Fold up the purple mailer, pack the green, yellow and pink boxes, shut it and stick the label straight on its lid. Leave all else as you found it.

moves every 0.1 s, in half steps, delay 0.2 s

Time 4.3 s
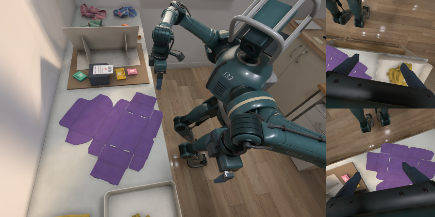C554 R507641387500600500510500400110e523598459 L553632289499600500510500400110e627589278

B517529514
B515525513
B514522512
B512519511
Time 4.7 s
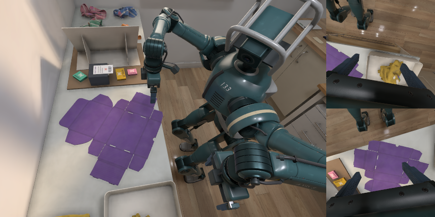C554 R501641368500600501514501401110e514598441 L552633272499600500514500401110e626589265

B510516509
B507513506
B505509504
B503505503
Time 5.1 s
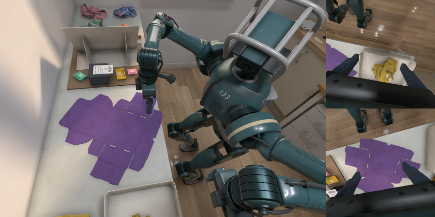C554 R498641355500600501518501402110e508598429 L551633261499600500517500402110e626589257

hold
hold
hold
hold
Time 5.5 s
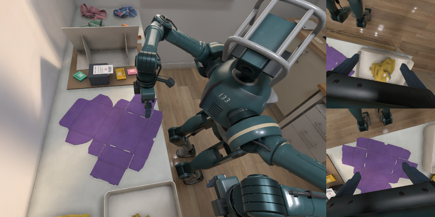C554 R497641351500600501518501402110e506598425 L551633258499600500518500402110e626589254

hold
hold
Le496516487
Le492532475
R500500500500500500460 L499502498500500500460e491538471
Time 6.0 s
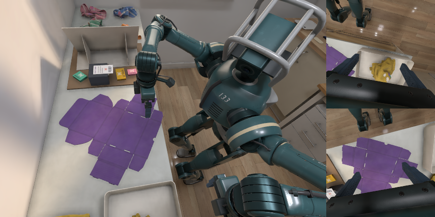C554 R497641352500600500518500402110e506598425 L551632258499600499518500402110e626589254

R505512515503518501460 L481518483516518510460e490554465
R512526534504544505460 L453544463537542522460e483588451
R516536543505560506460 L432568469541554525460
R516538548507562505460 L420582495533558522460
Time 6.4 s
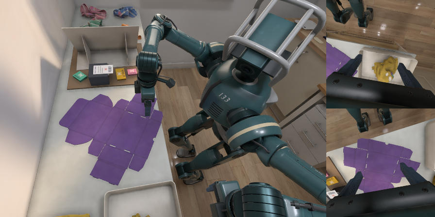C554 R498643354499600502509502400096e506598426 L549635256495600508509508401091e624597248

R516534546506556504460 L423574520519552517460e416612456
R514530538504548503460 L432562533511546513460e403646465
R513526531504542503460 L439554534505542511460e395646484
R513528536504546505460 L434554543503546512460
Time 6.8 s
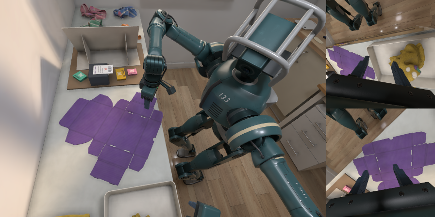C554 R501651364497600507467505406060e507597434 L533651255489594532468527409055e612620237

R516532543506554504460 L421556563500554513460
R517536549506562504463e510494531 L415558577495562513467
R518538551507564505500e512492530 L417552580491564513500
R520538550507564505500e510496531 L420548583484566512500
